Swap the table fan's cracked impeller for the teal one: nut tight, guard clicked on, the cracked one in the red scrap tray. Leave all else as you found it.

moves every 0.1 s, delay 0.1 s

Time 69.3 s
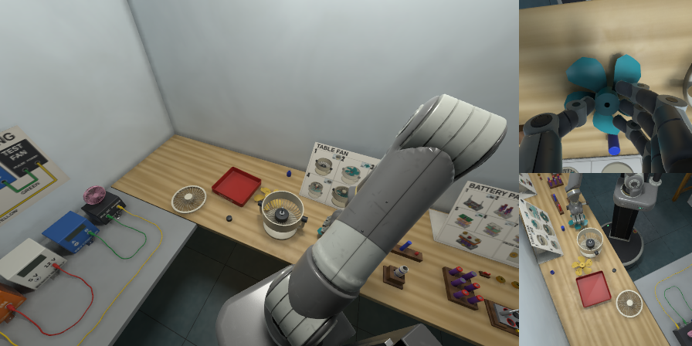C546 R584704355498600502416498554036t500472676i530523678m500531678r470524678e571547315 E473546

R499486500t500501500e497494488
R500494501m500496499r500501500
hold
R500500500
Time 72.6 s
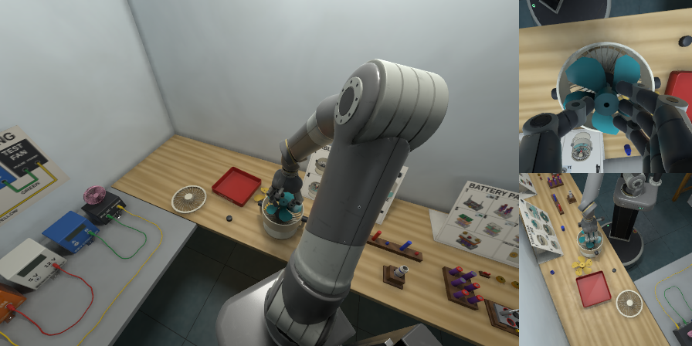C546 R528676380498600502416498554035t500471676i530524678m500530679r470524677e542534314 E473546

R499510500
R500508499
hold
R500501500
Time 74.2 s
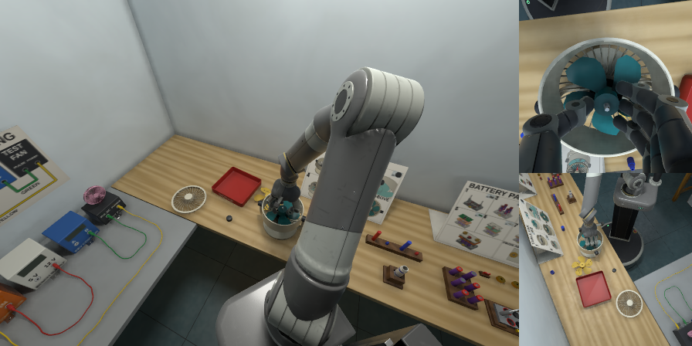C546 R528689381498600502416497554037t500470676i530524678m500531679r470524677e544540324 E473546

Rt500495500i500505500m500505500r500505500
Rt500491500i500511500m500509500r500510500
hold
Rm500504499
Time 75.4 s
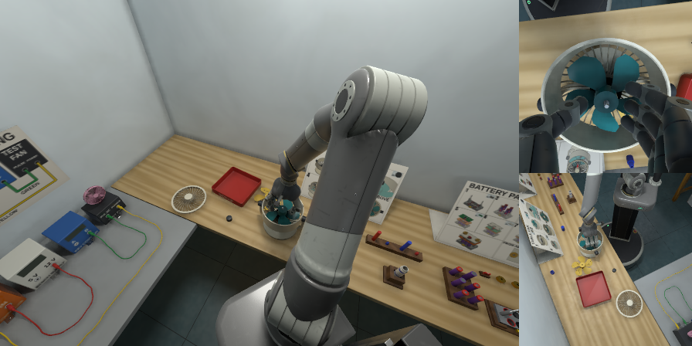C546 R528684380498600502416498554055t500461676i530537678m500539678r470537678e543537319 E473546

R496470511499519500500
R492479521500534500500
R490489527500543500500
R490496528500546500500
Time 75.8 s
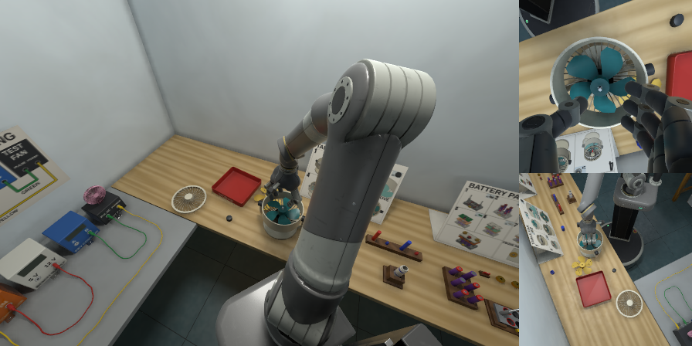C546 R526673387499600502440498580053t500461676i530537678m500538678r470537678e538535317 E473546

R490500527500547500500e491509519
R489500528500547500500
R490500528501547500500
R489500528501547500500
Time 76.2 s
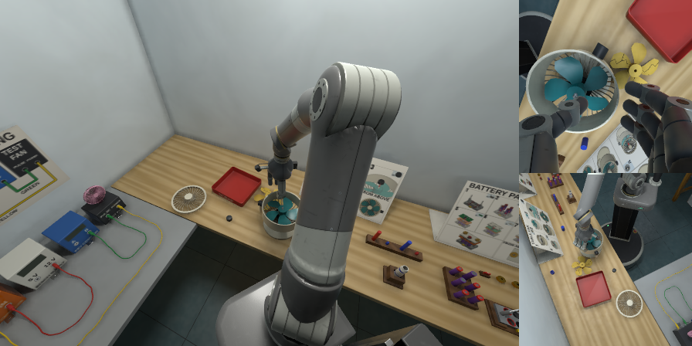C546 R521672399500600502509498600053t500461676i530537678m500537678r470537678e532539326 E473546

R489500528501547500500
R490501528500547500500
R490502528500547500500
R490506526501545500500
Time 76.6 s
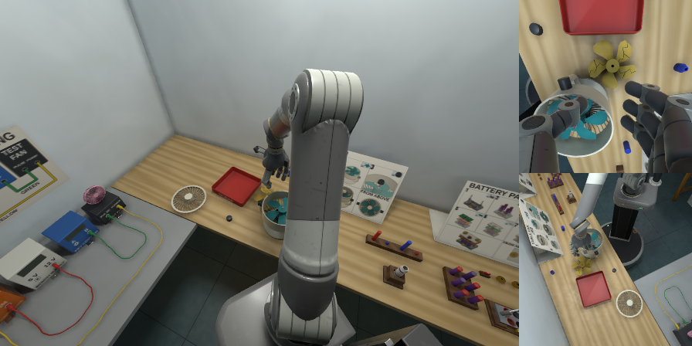C546 R516673412502600501573498569053t500461676i530537678m500537678r470537678e525544335 E473546

R493523518501532499500e490517521
R497540509501517499500e495521524
R499548504501506500500
R500545501
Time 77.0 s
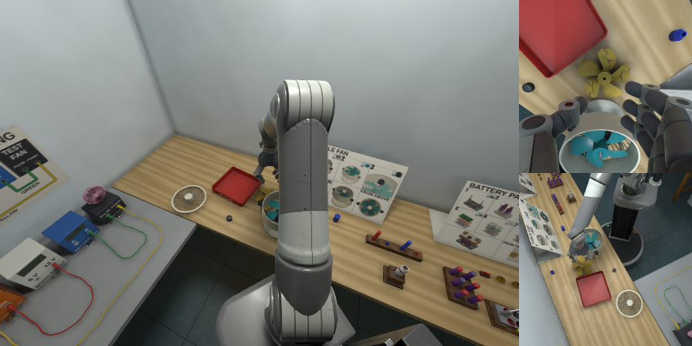C546 R514685418503600500594497533053t500461676i530537678m500537678r470537678e521553345 E473546

R500533499
R500520499501500500500
R500509499
hold
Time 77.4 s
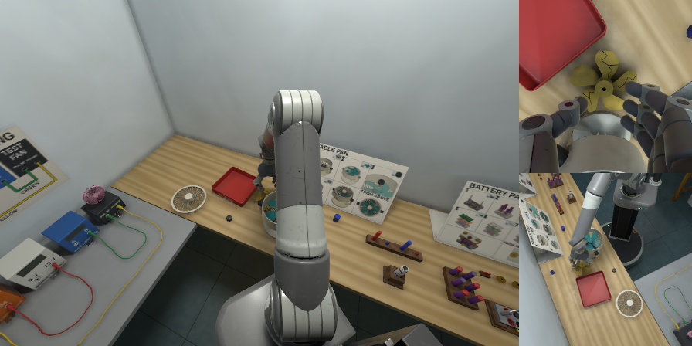C546 R514698418503600500595497533053t500461676i530537678m500537678r470537678e520558350 E473546

hold
R500499500
R500500500
R500505500
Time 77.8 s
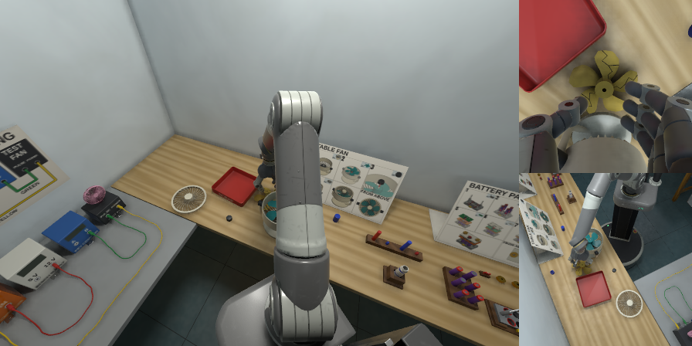C546 R514698418503600501594497533053t500461676i530537678m500537678r470537678e520558349 E473546

R500511500
R499518500
R499524500
R500525500
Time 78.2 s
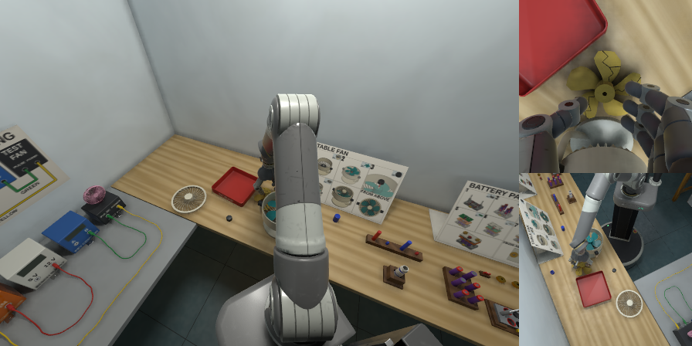C546 R513705418503600500594497533053t500461676i530537678m500537678r470537678e520562353 E473546

R500522500
R500515499
R500510499
hold
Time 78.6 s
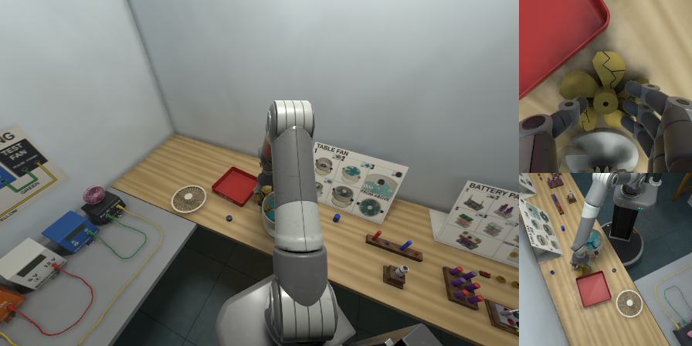C546 R513712418503600501594497533053t500461676i530537678m500537678r470537678e519566356 E473546

hold
hold
R500500500t500505500i500496500m500495500r500495500
Rt500511500i500489500m500489500r500489500
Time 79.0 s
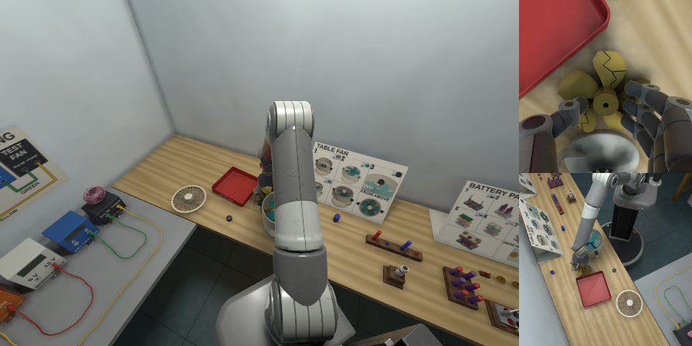C546 R513713418503600501594497533053t500461676i530537678m500537678r470537678e519567356 E473546

Rt500505499i500498500m500498499r500498499
Rt500510498i500496500m500495499r500495499
Rt500515495i500493498m500493498r500492498
Rt500515496i500491498m500491498
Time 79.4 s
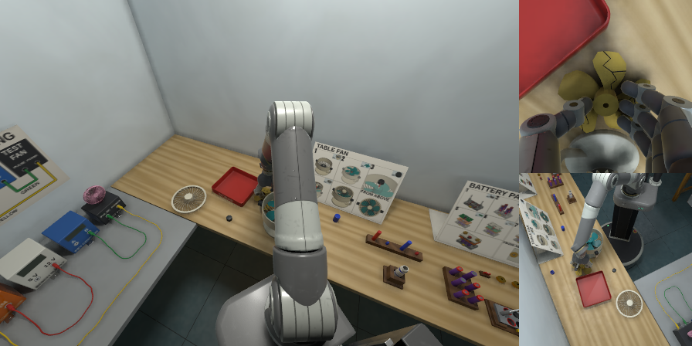C546 R513713418503600501594497533035t500472675i530529678m500530678r470528677e519567356 E473546

Rm500491499r500493499
Ri500496500m500488498
Ri500497500m500486497r500497500
Rt500509498
Rt500508498
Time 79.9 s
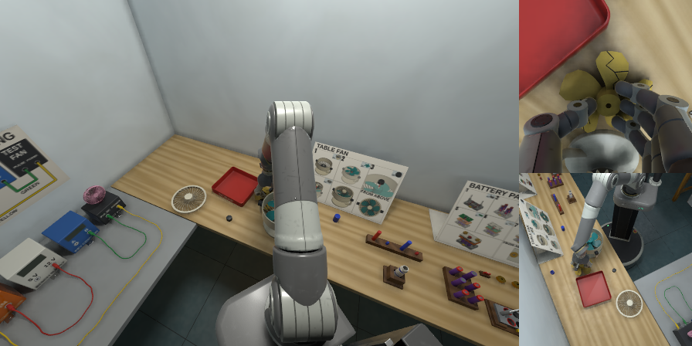C546 R514713418503600501594497533034t500475674i530521676m500532678r470521676e519567356 E473546

R501496501t500507498m500489498
R502490503t500505499i500502500m500490498r500502500
R504484510t500503500i500503501m500491499r500503501
R507480516t500501500i500503501r500503501
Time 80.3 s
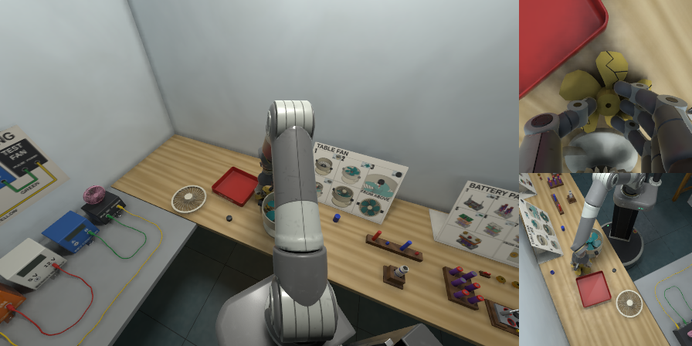C546 R514710419503600501594497533034t500474675i530522676m500532679r470521676e520565355 E473546

R507476516t500501500i500503501m500492499r500503501
R504473511t500501500m500493499e507490494
R501477505t500501500i500502501e506490493
R501484501m500495498r500502500e502492494
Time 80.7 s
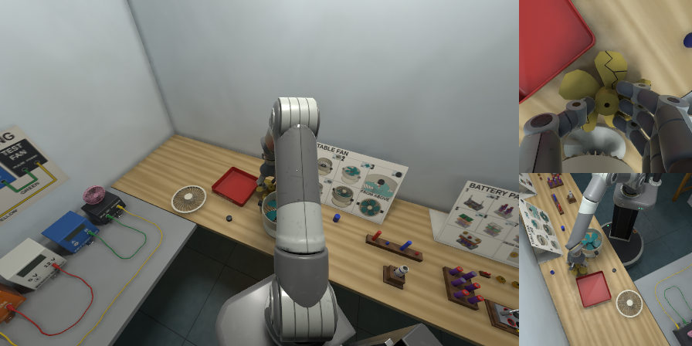C546 R516700425503600501594497533035t500472676i530525677m500530679r470524677e522562353 E473546

R500492500t500501499e500496496
Ri500501500m500496499e500499499
Rt500503499
Rt500506499i500499500m500495499r500499500
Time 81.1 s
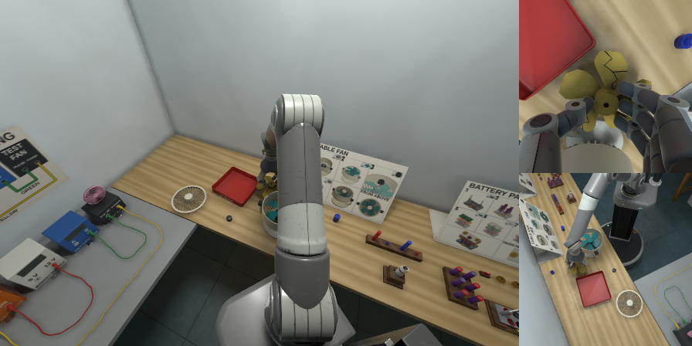C546 R517697425503600501594497533036t500471676i530526678m500530678r470525677e522561352 E473546

R499500500500499500500t500509497i500497499m500493498r500497499
R494500501500496500500t500510497i500496499m500491498r500496499
R487500504500491500500t500508498i500498499m500492498
R476500507500482500500t500506499r500499500
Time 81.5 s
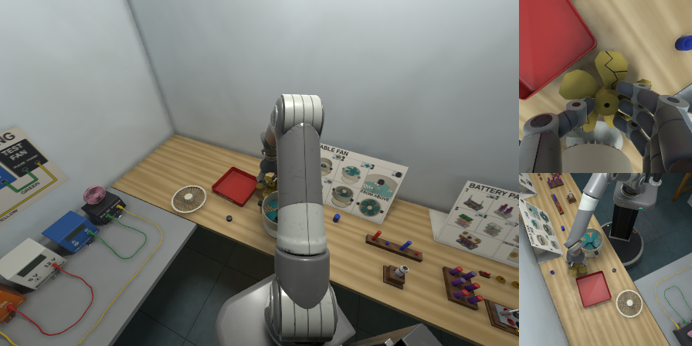C546 R515697426502600501593497537034t500473675i530523677m500530679r470523677e522562353 E473546

R466500510500475500500t500504499i500501500m500492498
R456500514500468500500t500503499m500493498r500502500
R450500515500464500500t500502500i500502501r500502501
R448500515500463500500t500501500i500502501m500494499r500502501
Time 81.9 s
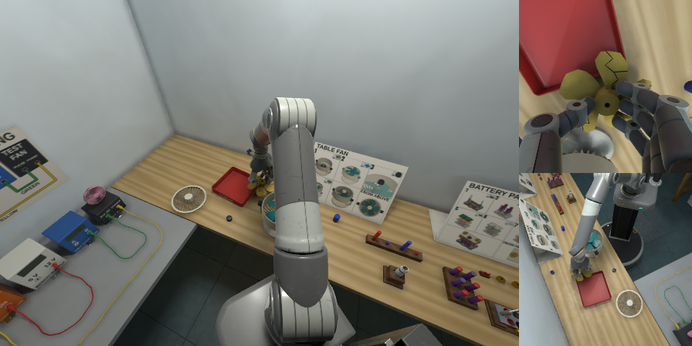C546 R498697431502600502569498572035t500473676i530524677m500531679r470523677e516567356 E473546

R449500515500463500500
R454500514501466501500r500501500
R461500512501471501500i500501500m500495499
R473499509500480500500t500502499m500496499
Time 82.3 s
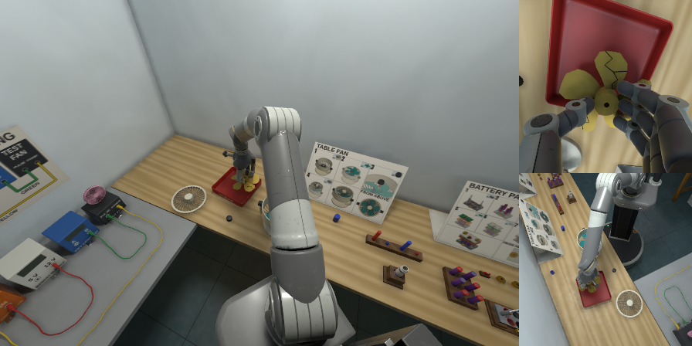C546 R477697437501600502522498597035t500471676i530525678m500530679r470525678e510575360 E473546

R483499505500488500500i500501500
R492500502
Rt500503499m500495499
Rt500505499i500499500m500494499r500499500
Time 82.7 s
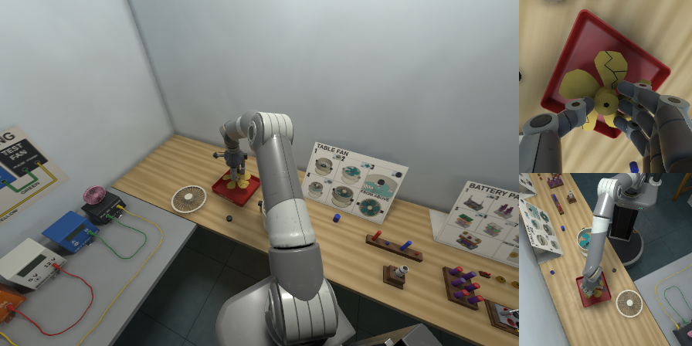C546 R470697439501600502507498600035t500471676i530526678m500530679r470525678e508577361 E473546

Rt500506498i500498499m500493498
R500500500
R499504498500499500500i500499500m500494498r500499500
R499511496t500504499
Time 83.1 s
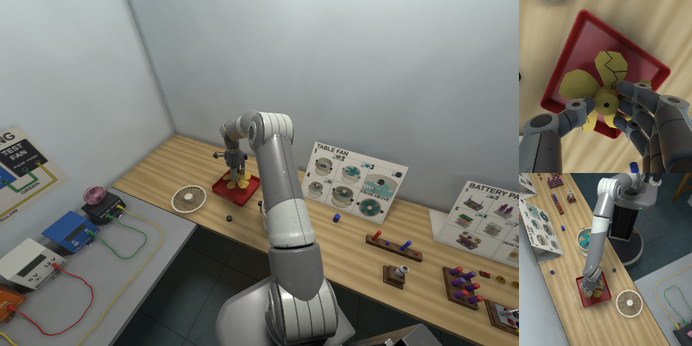C546 R470697439500600503507497600034t500472676i530525677m500530679r470524677e508577361 E473546

R499520496t500504499m500493498
R499526497
R499525498
R499519499m500494499e502512506
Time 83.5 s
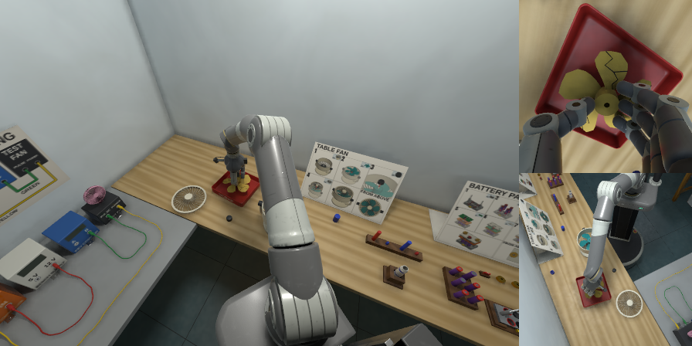C546 R470707437501600502506498600035t500472676i530525678m500530679r470524677e507582364 E473546

R500513499e503508504
R501510500t500503499m500495499
Rt500501500m500498500
R500502500t500499500i500501500m500501500r500501500
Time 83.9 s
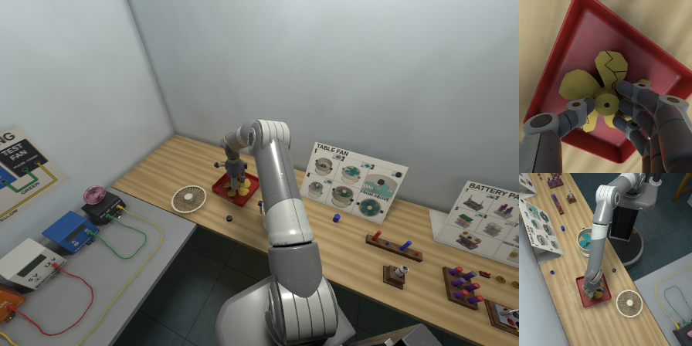C546 R470712437500600502506498600035t500472676i530525678m500530679r470524677e507585365 E473546

Rt500498500i500503500m500502500r500503500
Rt500497500i500504500m500503500r500504500
Rt500495500i500505500m500504500r500505500
Rt500488500i500513500m500511499r500513500
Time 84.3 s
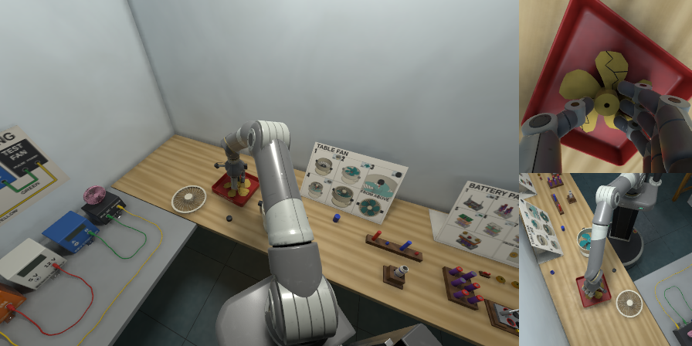C546 R470712437500600502506498600040t500469676i530528678m500533679r470527677e507585365 E473546

Rm500507499r500512500
hold
Rr500504500
hold
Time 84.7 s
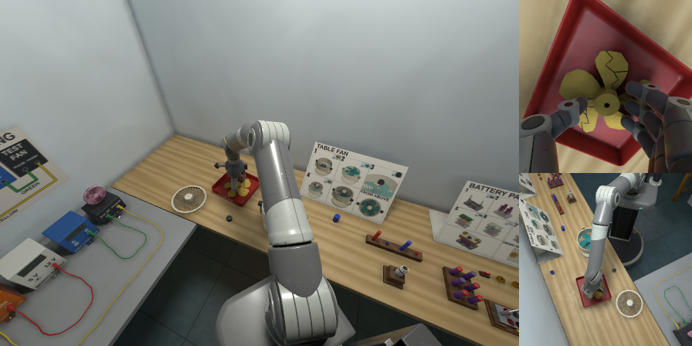C546 R470712437500600502506498600058t500459676i530539678m500540678r470539678e507585365 E473546

hold
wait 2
R500493500
R500486500
R500476499500499500500
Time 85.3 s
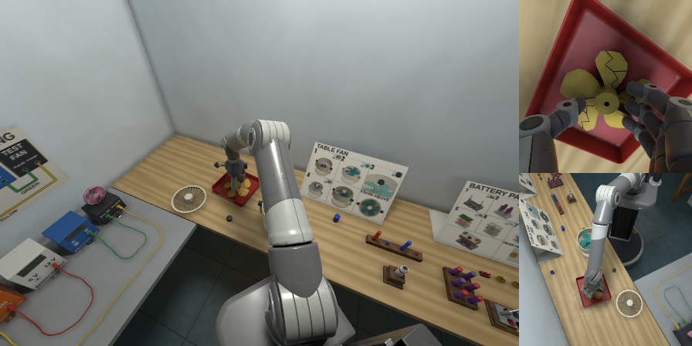C546 R470709437500600503506497600059t500458676i530540678m500540678r470539678e508583364 E473546

R500469495500496500500t500504500i500496500m500496500r500497500
R498469481500482500500t500505500m500495500r500496500
R496476466499468500500t500505500i500496500m500495500
R495487458499460500500t500505500i500496500m500495500r500496500
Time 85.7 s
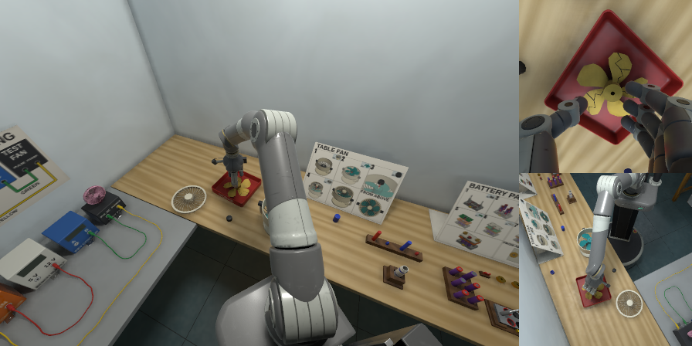C546 R469697429500600503480497598051t500462676i530536678m500536678r470536678e511571358 E473546

R495498455499456500500t500504500i500496500m500495500r500496500
R495503454499455499500t500502500i500500501m500499500r500500501e515484490
R495502454499455499500t500506499i500497500m500497500r500498500
R495502454499455500500t500502499i500499500m500499500r500499500
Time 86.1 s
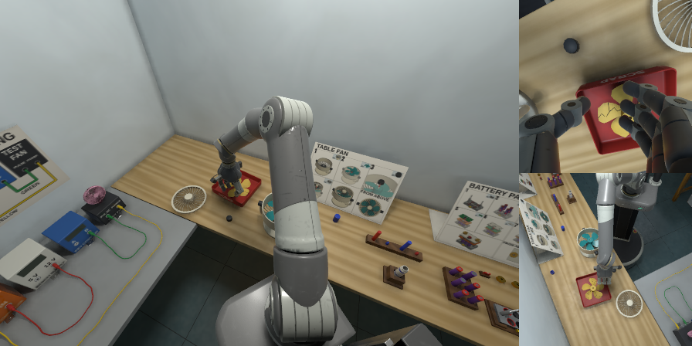C546 R467697409499600502422498562044t500466676i530534678m500533678r470534678e517562353 E473546

R495503454499456500500t500507498i500496499m500496499r500496499
R495504457499459499500t500499500i500499500m500499500r500498500
R496506462499464499500t500498501m500501500
R496509475499476500500
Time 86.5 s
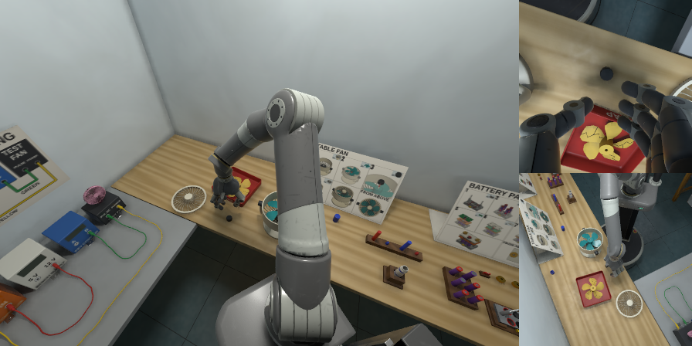C546 R465699390499600501400499504039t500468675i530532678m500531678r470531678e520558349 E473546

R498511488499488500500m500501500
R499507496
hold
R501500500
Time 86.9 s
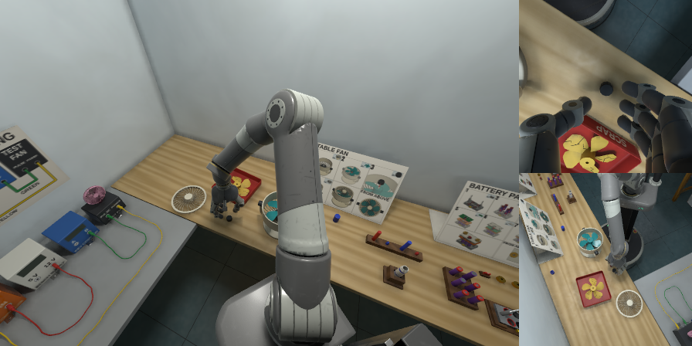C546 R464702387499600500400499493042t500467676i530532678m500532678r470531678e520559350 E473546

hold
hold
hold
R499505500
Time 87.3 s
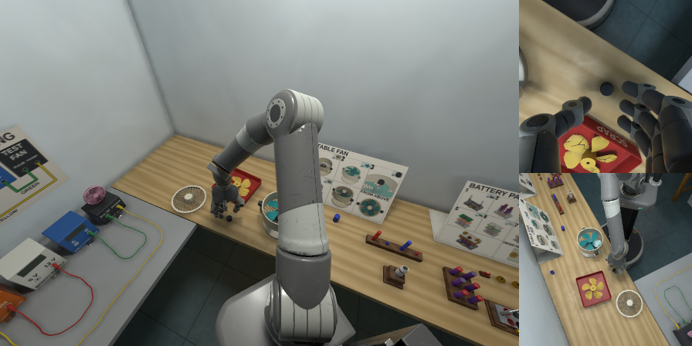C546 R465702387499600500400499493042t500467676i530532678m500532678r470531678e520559350 E473546

R499512500
R499521501
R498527501e494518513
R499525500e494517512
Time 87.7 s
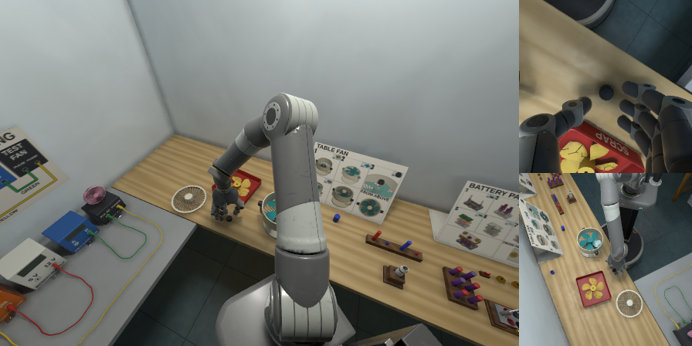C546 R464710387499600500400499494042t500467676i530532678m500532678r470531678e517564355 E473546

R500521500e494513509
R500515500
R500510500
R500504500
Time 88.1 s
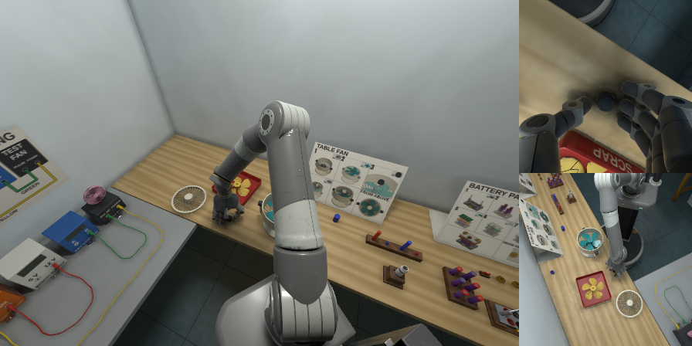C546 R464717387499600500400499494041t500467676i530532678m500532678r470531678e515569358 E473546

R500502499t500504500i500496500m500497500r500496500
Rt500511500i500488500m500489500r500489500
Rt500511500m500489500r500489500
Rt500503500i500499500m500499500r500499500
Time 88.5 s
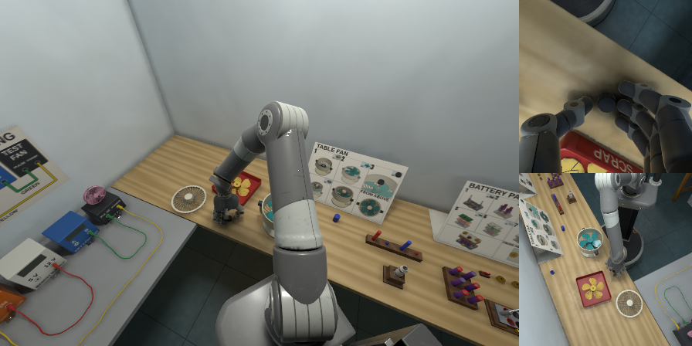C546 R464717388500600500400500494028t500473676i530523678m500524678r470523678e515569358 E473546

Rt500505498i500499499m500499499r500499499
Rt500508498i500498499m500497499r500498499
R499502500t500509498i500496499
Rm500496499
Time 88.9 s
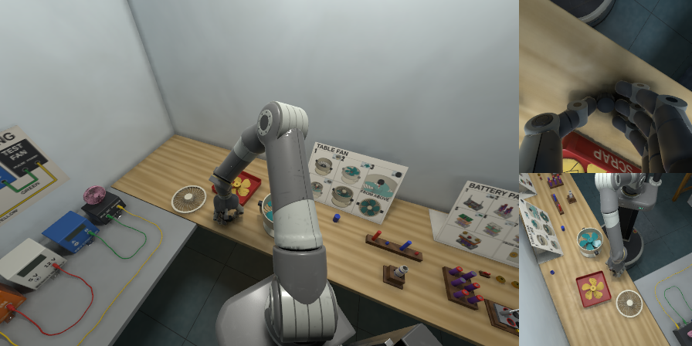C546 R464718388499600500400499494026t500476675i530521677m500525678r470521677e515569358 E473546

Rm500495499
Ri500499500m500494499r500499500
hold
Ri500499500r500499500
hold
R499497500
R499492500
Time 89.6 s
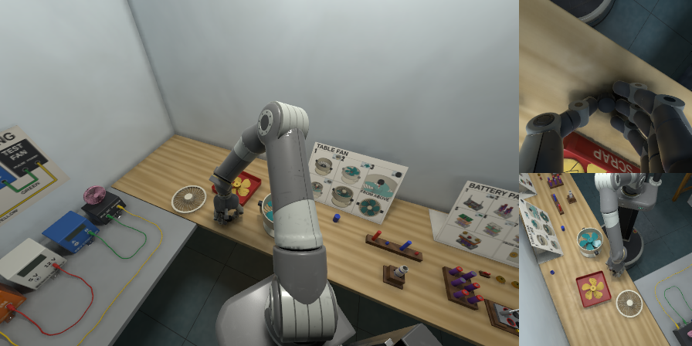C546 R464717387499600500400499494025t500477675i530519677m500525678r470520677e515569357 E473546

R500484500i500499500m500492498r500499500
R501478499
R501479500
R500484500
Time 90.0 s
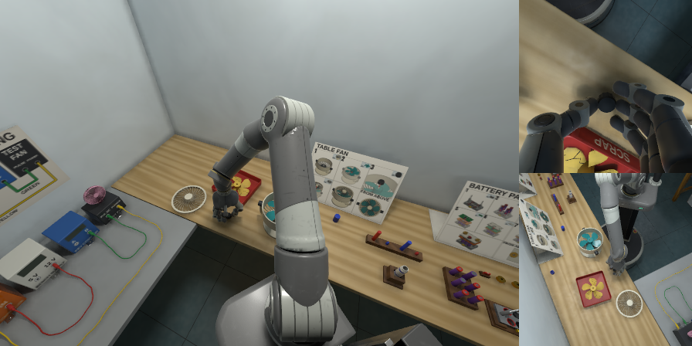C546 R464709387499600500400499493025t500477675i530518677m500525678r470519677e518563354 E473546

R499491500
hold
R500500500
hold
R500499500
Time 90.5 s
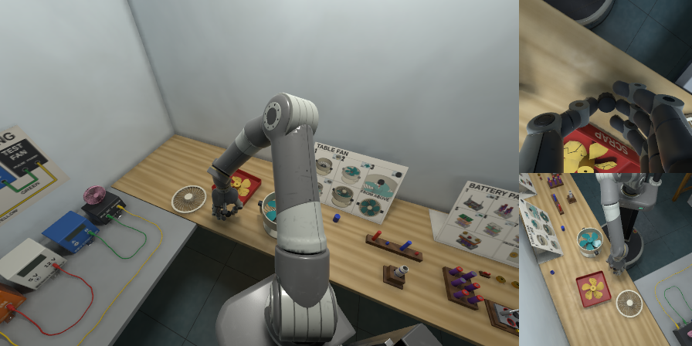C546 R464707387499600500400499494025t500477675i530518677m500525678r470519677e518562353 E473546

R500493500
R500484500
R501470500
R502458500500499500500
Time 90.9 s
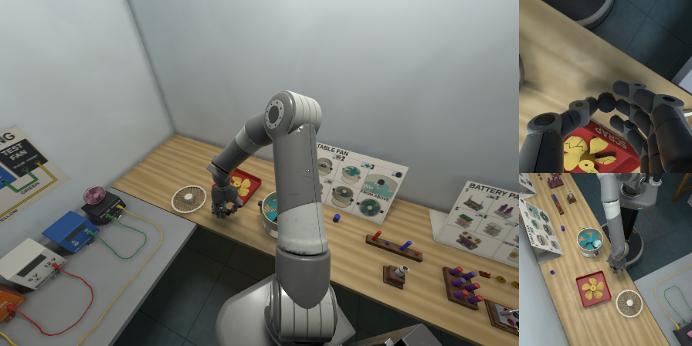C546 R464700387499600500400499494025t500477675i530518677m500525678r470519677e520558349 E473546

R506448499500496500500
R513446499499491500500e522474472
R527453498499481500500e529478473
R541465497499472499500e534482473
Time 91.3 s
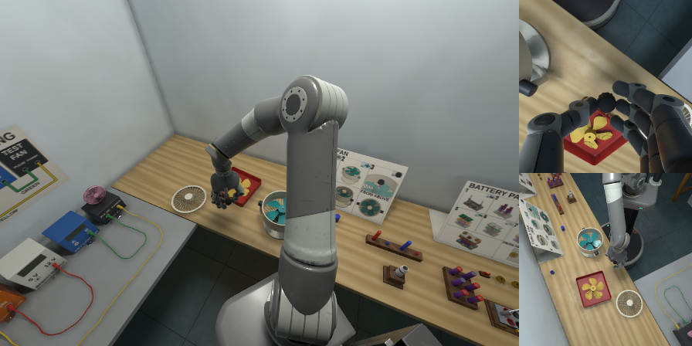C546 R470677387499600500403499478025t500477675i530518677m500525678r470519677e530546337 E473546

R550482496499466499500
R555495495499463500500
R558500495499464500500
R560500494499467500500
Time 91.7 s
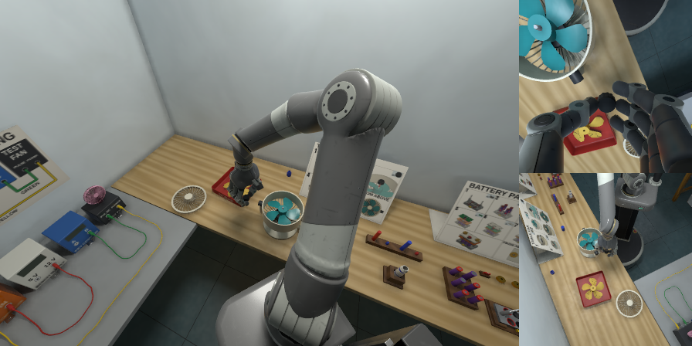C546 R494672385499600499428499431025t500477675i530518677m500525678r470519677e545542327 E473546

R560500494499473500500
R558501494498479501500
R553504494497483501500e531505485
R546507495497486501500m500491497e528508491
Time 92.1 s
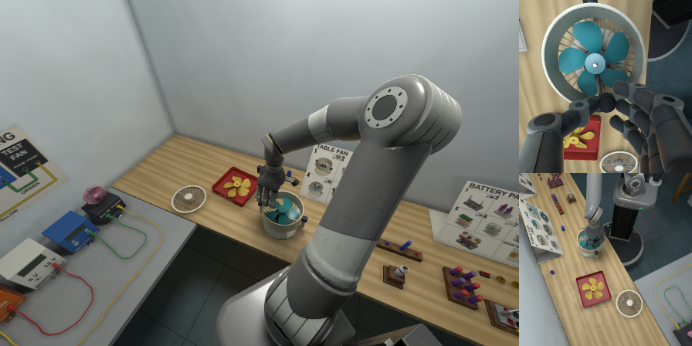C546 R519673382498600497456496410025t500477675i530518677m500525678r470519677e560542318 E473546

R529511497498491500500
R512513499
R502510500500499499500
hold
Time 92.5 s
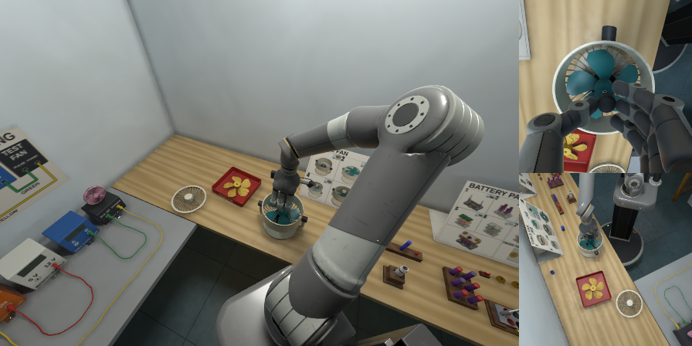C546 R527678381498600495464494407025t500477675i530518677m500525678r470519677e565545318 E473546

hold
hold
R500505500
R500510500
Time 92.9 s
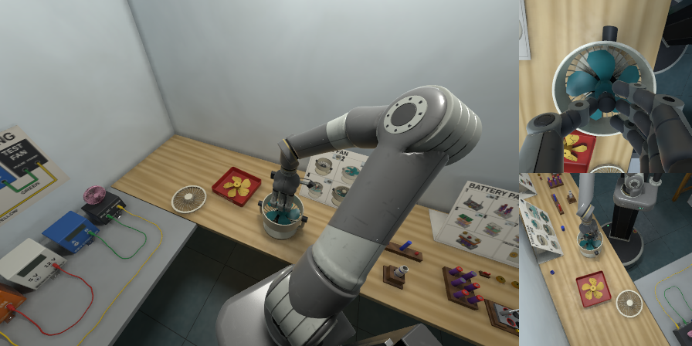C546 R527679381498600495464495407025t500477675i530518677m500525678r470519677e565545319 E473546

R500511500
R500510500
R500508499
R500505500
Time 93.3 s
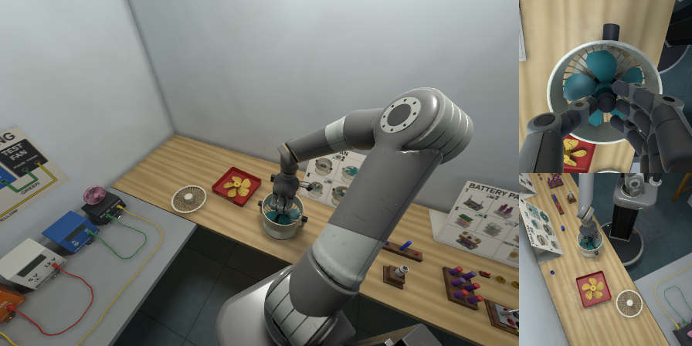C546 R527683381498600495464494407025t500477675i530518677m500525678r470519677e566547322 E473546

R500503500
hold
hold
R501500499500518500500
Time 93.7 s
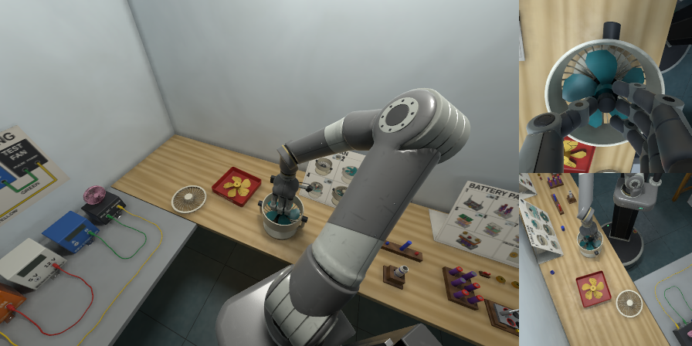C546 R527684381498600495464495407025t500477675i530518677m500525678r470519677e566548322 E473546

R501500499500536500500
R501500499500546500500
R501500498500552500500
R501500498500554500500e485490495
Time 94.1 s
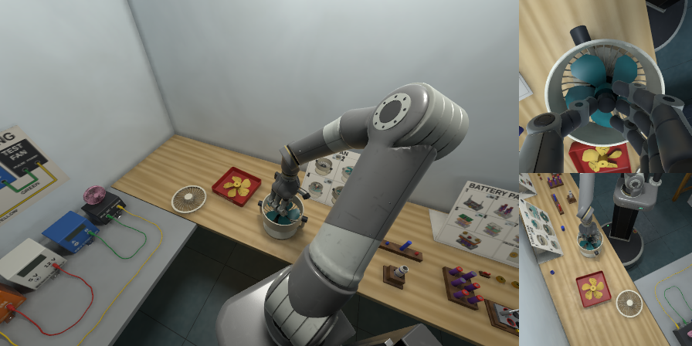C546 R527684381496600497420495440025t500477675i530518677m500525678r470519677e562545321 E473546

R501500498500554500500
R500500498500553500500
R499500498500553500500
R499500498500553500500
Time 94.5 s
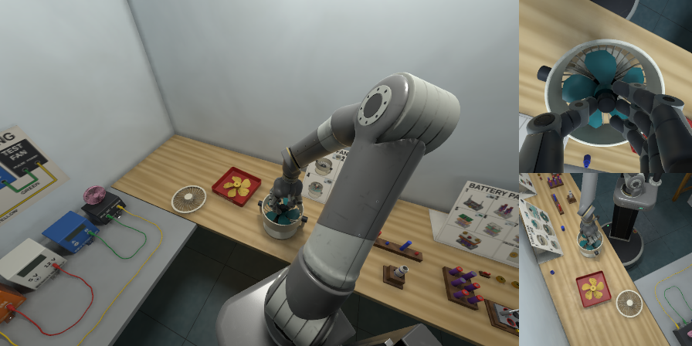C546 R528684381495600502404495527025t500476675i530518677m500525678r470519677e552539319 E473546

R499500498500553500500
R499500498500552500500
R498500498500551500500
R498500499500551500500
